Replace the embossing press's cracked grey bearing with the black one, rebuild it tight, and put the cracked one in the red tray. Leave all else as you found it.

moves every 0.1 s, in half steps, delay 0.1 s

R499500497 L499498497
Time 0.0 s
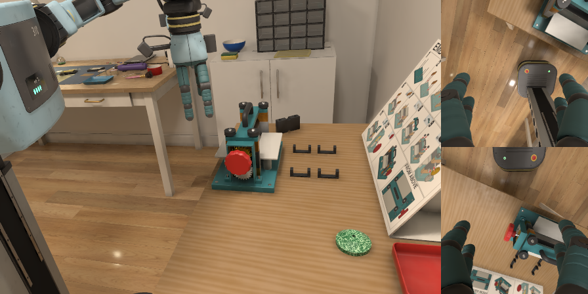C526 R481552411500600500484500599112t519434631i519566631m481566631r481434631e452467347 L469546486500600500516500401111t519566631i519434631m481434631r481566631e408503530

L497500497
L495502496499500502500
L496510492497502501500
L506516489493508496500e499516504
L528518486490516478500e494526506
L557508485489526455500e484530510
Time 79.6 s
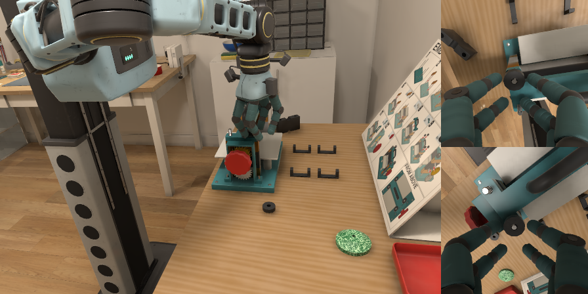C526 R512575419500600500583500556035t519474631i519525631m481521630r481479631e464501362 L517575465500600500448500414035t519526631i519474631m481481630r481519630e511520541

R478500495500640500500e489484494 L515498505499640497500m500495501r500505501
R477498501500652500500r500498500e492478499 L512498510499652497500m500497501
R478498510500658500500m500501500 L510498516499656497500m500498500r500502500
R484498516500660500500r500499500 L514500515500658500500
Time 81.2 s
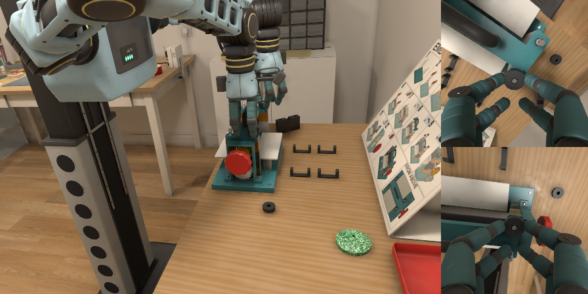C526 R505575423500600500487500401020t519482630i519518630m481506626r481494626e463493365 L524575465500600499469500595020t519518630i519482631m481494625r481506625e511519541

Rt500513496i500479492m500493498r500507498 Lt500485495i500523490m500508497r500493497
R497498497500480500500t500508498i500486496m500500501r500500501 L497498503500478500500t500490497i500517494m500501501r500499501
R497498491500442500500t500506499i500489497m500503502r500498502 L493498508500442500500t500492498i500514495m500498501r500502501
R499498485500402500500t500505499i500491498m500505502r500496502 L489498513500402500500t500494499i500511497m500496502r500504502
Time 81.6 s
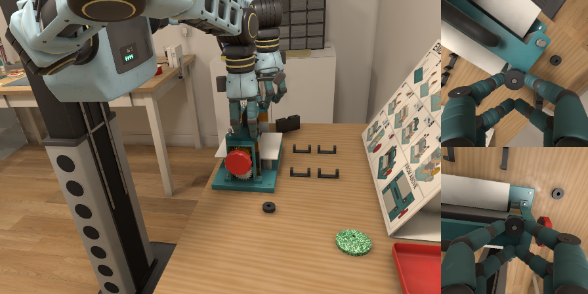C526 R505575422500600499497499400021t519481631i519519631m481507627r481493627e463493364 L524575465500600499460501592020t519518630i519481631m481493627r481507627e511519541

R502498482500370500500t500504499i500493498m500506502r500494502e492514485 L484498516500372500500t500495499i500508498m500494502r500505502e498496514
R506498481500354500500i500495499m500506502r500494502 L481498515502354501500t500496499i500507498m500493502r500506502
R512500483500346500500t500503500i500495499m500505502r500494502 L477498512501346503500t500497499i500506498m500494502r500506502
R516500484500342500500t500502500i500496499m500504501 L475500507499342502500i500505499m500495502r500506502
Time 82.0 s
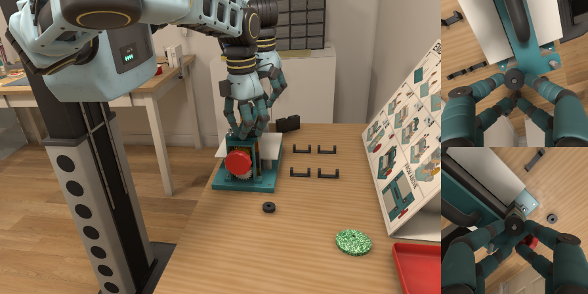C526 R506575419500600500566500425022t519481631i519520632m481513630r481488630e462496362 L522575468500600500408500540022t518519631i519481631m481487629r481513629e511519543

R519500487500340500500i500496499m500503501r500496501e505520497 L474500502499342502500
R521500494500340500500m500503501e506516500 L473500498500342500500t500496499i500507498m500499500r500501500
R521500498500340500500t500502499i500497499e511514506 L475500492501342503500t500495499i500509497m500502499r500498499
R522500505500346500500e514516509 L478500489501346503500i500510497m500503499r500497499
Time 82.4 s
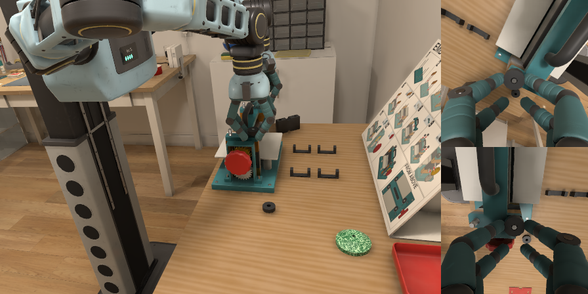C526 R509575418500600500600500502023t519481631i519520632m481516631r481484631e462499361 L518575467500600499410500456022t518519631i519481631m481485630r481516629e511520544

R519500506500356500500r500499500e514516509 L481498486499356502500m500503499r500496499
R514500509498384499500t500501500i500499500e512512508 L487498488500384500500t500497499i500505499m500501500r500499500
R506500506498426499500t500500501i500500501m500499500r500501500e508506507 L492500493500426500500t500500499i500499500m500498501r500502501
Rt500498500i500502500m500502500r500498500 L495500496t500502500i500498500m500496501r500505501
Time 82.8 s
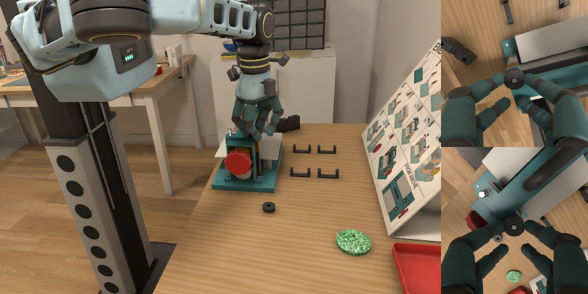C526 R512575419500600500576500565024t519480631i519520632m481517631r481483631e464501363 L516575465500600499458499409023t518519631i519480631m481487629r481513629e511520542

Rt500496500i500504500m500504500r500496500 Lt500504500i500495500m500494501r500507501
R496498499500518500500t500494499i500506499m500507500r500492500 L503498499500518500500t500505500i500495500m500494500r500506500
R491498495501560498500t500496500m500507500 L513498498500558500500t500504500m500495500
R485498493501600498500i500502499 L519498500501600498500m500495501r500504501
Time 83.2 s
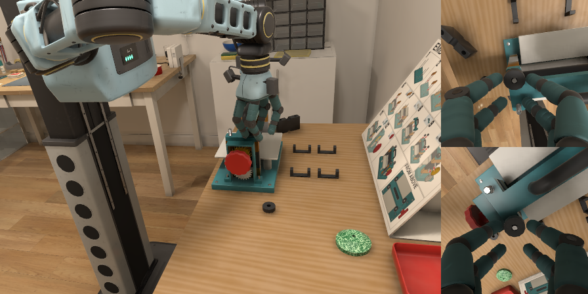C526 R512575419500600500579500561034t519475631i519525631m481522631r481478631e464501362 L517575465500600499454499411032t518524631i519475631m481481630r481520630e511520542

R479500493501630498500r500497500e490488493 L518500502501630498500m500495501r500504501
R477500499502648501500i500499500e491484495 L513500506499648497500r500504501
R477498505502656501500e494480500 L510498514498654499500
R481498513500658500500 L512498516498658499500m500498500
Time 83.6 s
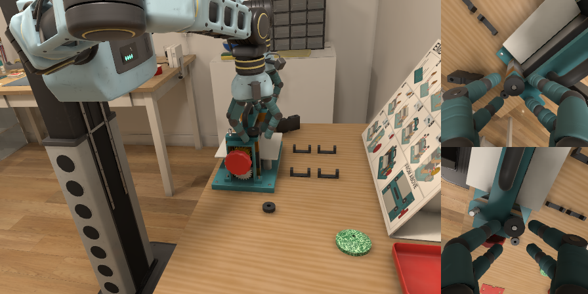C526 R509575418500600500600500490035t519475631i519525631m481525631r481475631e462498361 L519575466500600499406500466034t518525631i519475631m481477631r481524631e511520542

R488498519500658500500 L516498516500658500500
R491498520500658500500 L518500508501658498500
R495500517500660500500e509484518 L520500498501658498500
R489500513500654500500e506480514 L516500488501654498500e505492485
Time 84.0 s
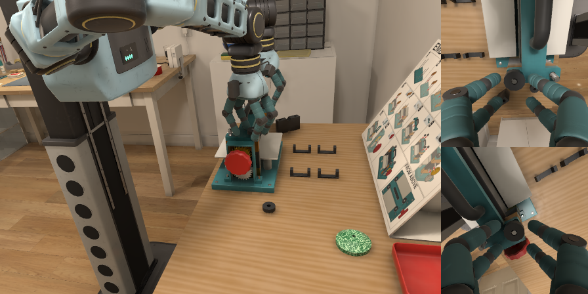C526 R507575421500600499556500417034t519475631i519525631m481525631r481475631e463496363 L522575467500600500414500550034t518525631i519475631m481475631r481524631e511519543

R481500513500644500500e501478511 L511498485500644500500
R478498510500614500500t500506500i500495500m500495500r500504500 L509498486498614499500t500496500i500506499m500504500r500496500
R483498507501572498500 L503498490498572499500
Rt500506500i500495500 Lt500496500m500504500
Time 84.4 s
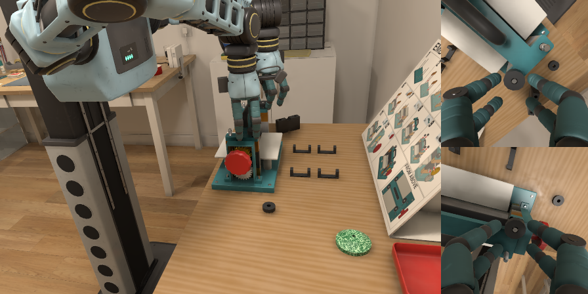C526 R505575423500600500492500400027t519479631i519522631m481522631r481477631e463493365 L524575465499600499464500593028t518522631i519478631m481477631r481522631e511518541

R496500501500512500500i500496500m500496500r500504500 Lt500496500i500504500m500504500r500497500
R497500497500482500500t500504498i500494498m500494498r500505499 L497500503501482498500t500493498i500511497m500511497r500489497
R499500491500442500500t500511496i500484494m500485495r500515495 L495500509500442500500t500483493i500526489m500525489r500474489
R500500485500402500500t500516493i500477490m500478491r500521491 L489500513502402501500t500476488i500535480m500533481r500466481
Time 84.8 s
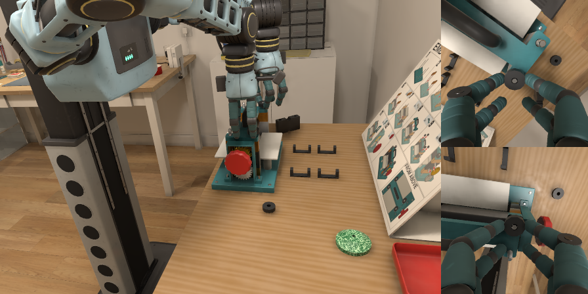C526 R505575422500600500497500400022t519481631i519519631m481515629r481483630e463493364 L524575465500600499460501592021t518519630i519481631m481488628r481512628e511518541

R504498482500370500500t500514495i500480492m500484494r500516494e494516486 L484498516502370501500t500481491i500530484m500521488r500479488
R508498482500354500500i500482493m500493497r500507497e495516488 L481498515500354500500t500484494i500526488m500511495r500490495
R512498481500346500500t500510497i500485495m500501500r500500501e495516488 L477498512500346500500t500487496i500522491m500506498r500494498
R516498484500342500500t500507499i500489497m500504502r500497502e499518491 L475498507499342502500t501489497i500519493m500504499r500496499
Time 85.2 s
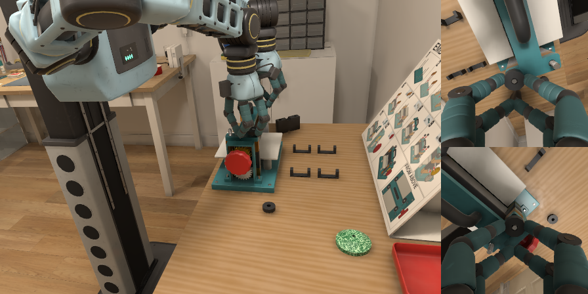C526 R506575419500600500566500424021t519482630i519519631m481506626r481493626e462496362 L522575467501600500408501540020t518518630i519482630m481494626r481505626e511519544

R518498489500340500500t500505499i500492498m500506503r500494503e505520497 L474498502499342502500t501490497i500516494m500502500r500498500
R521498494500340500500t499505499i500494499m500507503r500493503e508520501 L473498498499342502500t500492498i500513496m500499501r500501501
R521500498498340499500t499504499i500495499m500507502r500493502e513518506 L475498492499342502500t500495499i500510497m500496502r500504502
R522500505501346498500t500503499i500496499r500494501e514516509 L478500489499346502500t500496499i500508498m500495502r500506502
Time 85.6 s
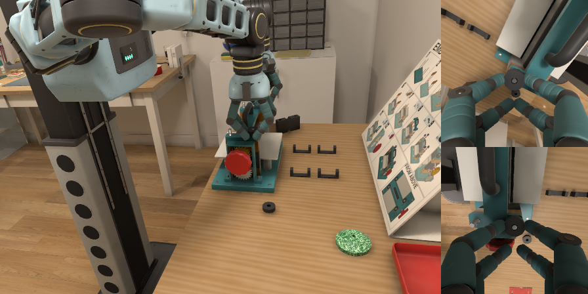C526 R509575418500600500600500502022t518481631i519520631m481512629r481487629e462499361 L518575467500600499410500456021t518518631i519481631m481492627r481507627e511520544

R519500506500356500500t500502499i500496499m500504501r500495501 L481500486499356502500t500497499i500506498m500494502r500506502
R514500509500384500500t500501499i500498499m500501500r500499500 L487500488502384501500t500498500i500503500m500498501r500502501
R508500507500426500500t500501500i500499500m500498500r500503500 L492500493502426501500t500499500i500501500m500503499r500497499
Rt500498500i500502500m500500499r500501499 L495500496t500502500i500498500m500502499r500498499
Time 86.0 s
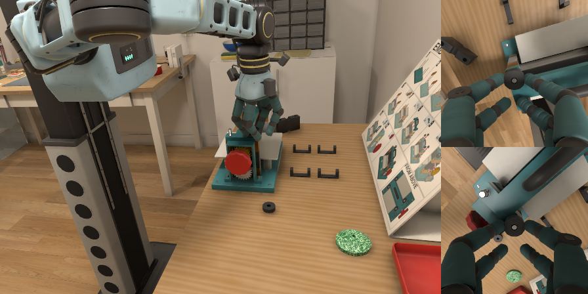C526 R512575419500600500576500565023t519480631i519520631m481515630r481484630e464501363 L516575465500600500458500409023t518519631i519480631m481488629r481511629e511520542

Rt500496500i500505500m500502500r500498500 L496500499500488500500t500504500i500496500m500499499r500501499
R496500499499518497500t500494500i500507500m500507501r500493501 L502500501500518500500t500506500i500494500m500491501r500510501
R491498495498560499500i500505500m500508501r500492501 L513500500498558499500t500506500i500494500m500488502r500512502
R483498493500600500500t500498500i500502500m500508501 L519498500498600499500t500502500i500498500m500489503r500511503
